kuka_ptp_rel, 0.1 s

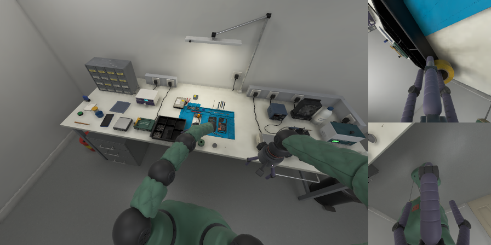R joints 9 -5 17 118 -26 50 8, 378 -291 295, 0 0 -100, 0 -100 0, 102. L joints -13 91 6 36 -69 87 41, 662 142 46, 0 80 -60, -7 -60 -80, 32. Torso joints 290. Camera 51 13 956, 62 13 -77, 20 -98 0

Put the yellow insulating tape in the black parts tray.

L: PTP_REL {A1 0.00, A2 0.21, A3 -0.11, A4 -0.19, A5 0.00, A6 0.07, A7 -0.11}
